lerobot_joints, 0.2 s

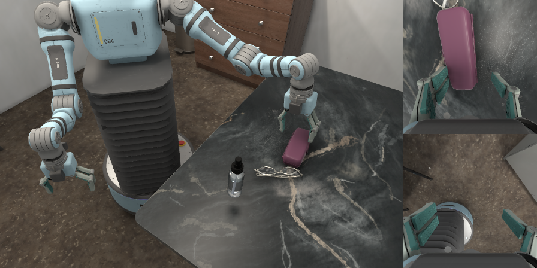R joints 34 0 81 0 -115 0, 455 -212 660, 0 0 -100, 0 -100 0, 120. L joints 48 44 64 27 -110 -65, 445 529 784, 10 11 -99, -69 -71 -15, 86. Torso joints 173. Camera 1059 118 1449, -70 11 -71, 17 99 -1
{"right_j1.pos": 33.9, "right_j2.pos": -0.1, "right_j3.pos": 81.4, "right_j4.pos": -0.1, "right_j5.pos": -115.3, "right_j6.pos": 0.0, "right_grip.pos": 100, "left_j1.pos": 48.5, "left_j2.pos": 43.8, "left_j3.pos": 64.2, "left_j4.pos": 27.3, "left_j5.pos": -110.0, "left_j6.pos": -65.4, "left_grip.pos": 72, "t1.pos": 173.2}

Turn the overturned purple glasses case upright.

{"right_j1.pos": 33.8, "right_j2.pos": -0.1, "right_j3.pos": 81.5, "right_j4.pos": -0.2, "right_j5.pos": -115.3, "right_j6.pos": 0.0, "right_grip.pos": 100, "left_j1.pos": 48.1, "left_j2.pos": 47.5, "left_j3.pos": 62.5, "left_j4.pos": 35.1, "left_j5.pos": -107.2, "left_j6.pos": -64.8, "left_grip.pos": 78, "t1.pos": 173.2}
